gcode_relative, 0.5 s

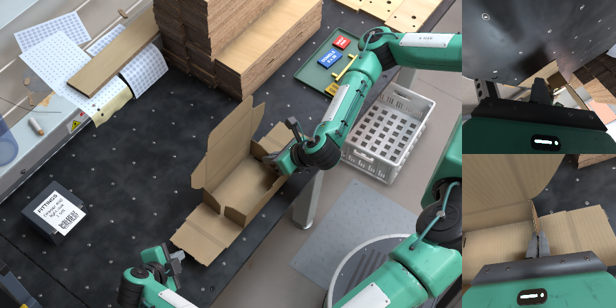R 547 58 892, 72 0 -70, -13 -98 -13, 3. L 591 440 944, 3 -74 -67, 65 -50 57, 0. Base. Camera 168 876 2308, 28 -46 -84, -87 -50 -2

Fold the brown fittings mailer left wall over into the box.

T1 G91 G1 X-0.2 Y-1.2 Z0.1 A1.7 B-0.1 C-0.3 S0.3
T2 G91 G1 X-3.5 Y-32.9 Z-49.5 A4.6 B-12.1 C-7.4 S0.0
